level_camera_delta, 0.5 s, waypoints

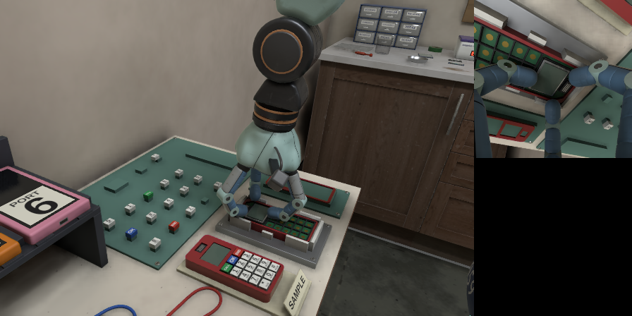R 50 323 447, -7 100 4, -89 -8 46, 37, tips 0 -27 133, 23 13 133, -23 13 133. Base. Camera 345, 3 46 89, 100 -6 0

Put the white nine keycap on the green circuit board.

R496496504500498500487t500505500i496497500m505498500 B499500500
